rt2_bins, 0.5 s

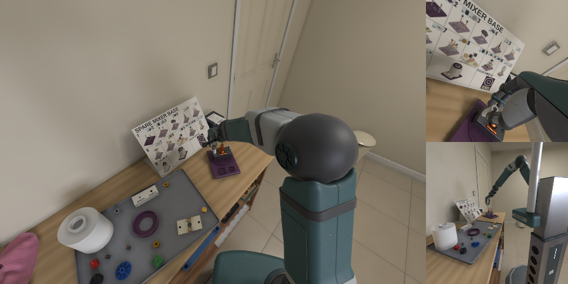R 553 305 197, 3 5 -100, 88 47 5, 7, tips 15 36 124, 24 57 125, 6 58 125. Base. Camera 19 190 780, 69 15 -71, 21 -98 0

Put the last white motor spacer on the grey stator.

0 194 80 151 130 126 95 255 128 128 128 128 128 128 128 128 128 128 128 128
